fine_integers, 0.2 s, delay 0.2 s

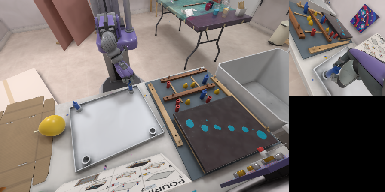R 642 90 90, 0 0 -100, 84 54 0, 16, tips 15 30 121, 24 61 123, 5 62 121, -8 29 64, -17 31 56. Base. Camera 1220 81 639, -64 10 -76, 19 98 -3
64234,9040,8985,15014,27552,31,1625,1480,3011,12135,2359,6078,12253,541,6193,12121,-770,2893,6368,-1702,3060,5593,0,0,0

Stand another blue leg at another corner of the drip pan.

64229,9270,7819,15101,27708,19,166,1829,4603,11611,2197,4946,11957,580,5820,11981,-795,2864,6297,-1648,3069,5736,0,1,0
